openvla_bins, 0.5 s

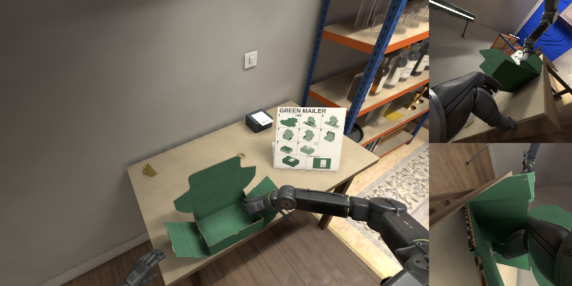R 141 278 970, -24 22 95, -91 30 -30, 0, tips 12 32 104, 17 42 104, 5 42 104, -11 41 102, -24 41 92. L -197 433 805, 49 11 87, -37 92 9, 68, tips 12 1 104, 18 -80 105, 3 -80 105, -10 -80 102, -23 -80 90. Base. Camera 1672, -8 -73 -68

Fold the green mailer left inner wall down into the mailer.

128 128 128 128 128 128 0 128 128 128 128 128 128 128 128 128 128 128 128 128 128 128 161 94 120 128 129 129 216 128 128 128 128 128 128 128 128 128 128 128 128 128 128 128 128 128 128
